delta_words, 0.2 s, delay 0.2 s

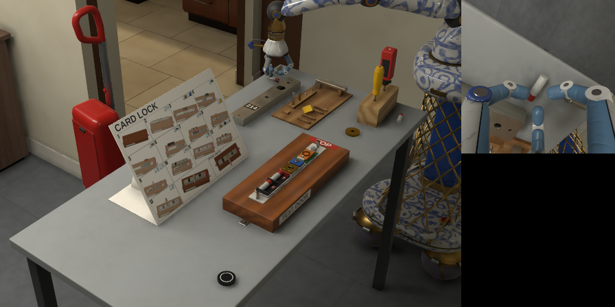R 167 1126 2183, 0 100 0, 60 0 80, 28, tips 0 -22 133, 19 11 133, -19 11 132. Base. Camera 1151, 0 56 83, 100 0 0

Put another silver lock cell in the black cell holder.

R left 1 down 20 away 2 close 1t500500500i500500500m501501500 B500500500
